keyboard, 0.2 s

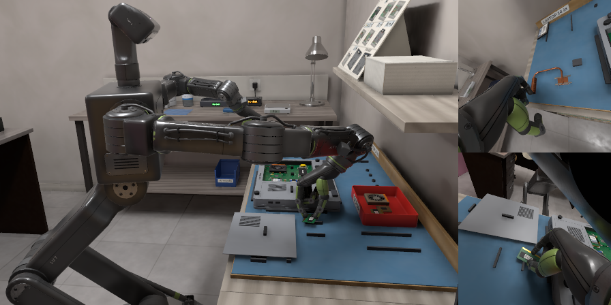R 197 454 870, -7 95 -31, -92 6 40, 5, tips 16 33 124, 16 61 125, 7 44 68, -10 40 60, -21 40 54. L 87 404 1431, -1 100 0, -90 -1 -43, 29, tips 16 -16 107, 16 -78 108, 6 -44 74, -10 -40 66, -21 -39 59. Base. Camera 485, -1 31 95, 100 3 0

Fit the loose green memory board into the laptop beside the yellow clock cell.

R> r9 x5 middle 0 0 -2 ring 0 1 -1 little 0 0 -1 L> x1
